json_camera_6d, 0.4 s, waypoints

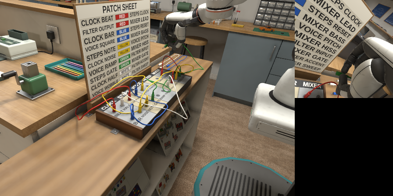R 94 -240 892, -21 61 77, -54 -72 42, 0, tips 25 53 155, 27 77 157, 9 64 89, -14 61 79, -31 59 72. Base. Camera 421, 6 -86 -51
{"arm": {"position": [0.094, -0.240, 0.892], "rotation": [-0.812, 0.327, -0.483, -0.543, -0.724, 0.424], "gripper": 0.000, "thumb": [0.025, 0.053, 0.155], "index": [0.027, 0.077, 0.157], "middle": [0.009, 0.064, 0.089], "ring": [-0.014, 0.061, 0.079], "little": [-0.031, 0.059, 0.072]}, "base": [0.000, 0.000, 0.000]}

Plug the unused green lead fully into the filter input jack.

{"arm": {"position": [0.065, -0.229, 0.855], "rotation": [-0.532, 0.670, -0.518, -0.825, -0.547, 0.141], "gripper": 0.000, "thumb": [0.026, 0.062, 0.151], "index": [0.028, 0.068, 0.152], "middle": [0.009, 0.064, 0.089], "ring": [-0.015, 0.062, 0.079], "little": [-0.030, 0.059, 0.072]}, "base": [0.000, 0.000, 0.000]}
